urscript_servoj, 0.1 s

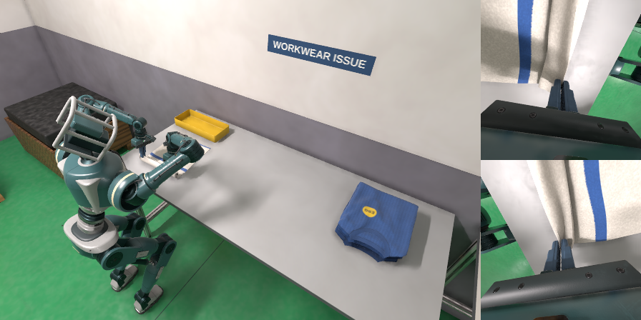R joints 119 28 -121 108 123 -73 -24, 370 -102 853, -22 -1 -98, 98 -1 -22, 5. L joints 120 38 -121 115 118 -74 -25, 363 149 851, -19 -1 -98, -98 0 19, 4. Torso joints 259. Base. Camera -340 -1067 1923, 62 43 -66, 58 -82 0
servoj([2.0768, 0.4813, -2.1047, 1.8929, 2.1460, -1.2816, -0.4129]) # right
rq_move(244) # right
servoj([2.0877, 0.6631, -2.1145, 2.0065, 2.0528, -1.2990, -0.4447]) # left
rq_move(246) # left
set_torso([0.259])
set_base([0.000, 0.000, 0.0000])

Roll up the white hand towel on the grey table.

servoj([2.0248, 0.4642, -2.0861, 1.7818, 2.2133, -1.3588, -0.4965]) # right
rq_move(242) # right
servoj([2.0431, 0.6256, -2.1007, 1.8894, 2.1278, -1.3729, -0.5237]) # left
rq_move(250) # left
